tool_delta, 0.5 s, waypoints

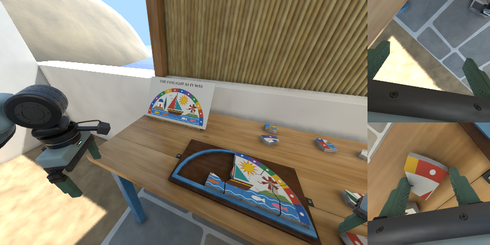R 418 385 82, 0 100 0, -53 0 85, 59. L -278 312 217, 0 100 0, 16 0 -99, 110. Base. Camera 423, 0 55 84, 100 0 0

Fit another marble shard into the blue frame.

R513583454500500545476 L500500500
